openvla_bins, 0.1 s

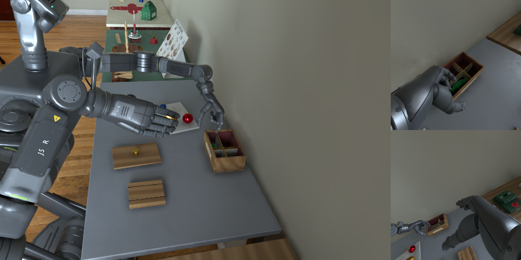R -102 -48 714, 27 0 96, 91 32 -26, 96, tips 15 -12 123, 21 106 124, 4 106 125, -13 107 122, -28 104 102. L 54 -13 1171, -36 93 10, -93 -36 2, 39, tips 15 -10 125, 15 -84 125, 6 -44 74, -10 -40 66, -22 -39 60. Base. Camera 782, 7 -81 -58

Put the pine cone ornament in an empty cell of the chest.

128 128 128 128 128 128 255 128 128 128 128 128 128 128 128 128 128 128 128 128 128 128 119 122 134 137 149 137 144 128 128 128 128 128 128 128 128 128 128 128 128 128 128 128 128 128 128
